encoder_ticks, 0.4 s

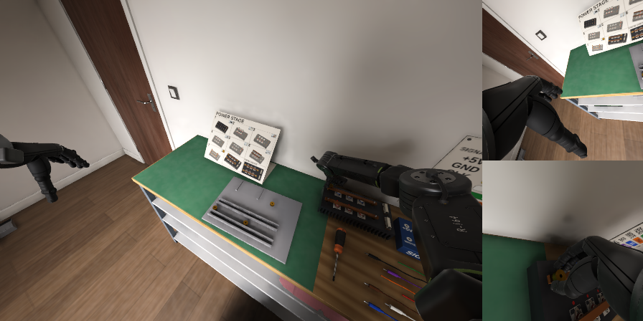R joints 80 49 -110 61 57 -68 108, 581 -494 86, 0 -1 -100, 20 -98 1, 18, tips 10 23 104, 20 52 106, 5 54 106, -8 36 47, -18 35 43. L joints 156 85 -130 127 86 -80 42, 425 332 404, 0 0 -100, -100 0 0, 81, tips 13 10 103, 18 -89 104, 3 -90 105, -11 -90 102, -24 -88 86. Torso joints 837. Base. Camera 138 -10 664, 75 -10 -65, -13 -99 0
2954,2607,795,2746,2695,1273,3273,18,10,23,104,20,52,106,5,54,106,-8,36,47,-18,35,43,3824,3012,574,3494,3023,1138,2525,81,13,10,103,18,-89,104,3,-90,105,-11,-90,102,-24,-88,86,837,0,0,2048

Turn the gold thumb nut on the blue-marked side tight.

2981,2765,748,2865,2737,1686,2709,26,12,20,105,20,59,106,5,58,106,-8,34,52,-18,33,47,3823,3009,574,3491,3024,1139,2524,81,13,10,103,18,-89,104,3,-90,105,-11,-90,102,-24,-88,86,836,0,0,2048
